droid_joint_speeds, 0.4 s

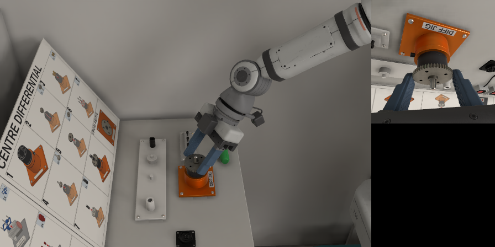R joints 13 9 119 45 32 105, 582 -35 71, 52 26 -81, -45 89 0, 54. Torso joints 250. Base. Camera 595 675 794, 1 -76 -65, -100 0 -2

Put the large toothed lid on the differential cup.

[0.00, 0.00, 0.00, 0.01, 0.00, -0.01, 0.38, 0.000, 0.000, 0.000, 0.000]
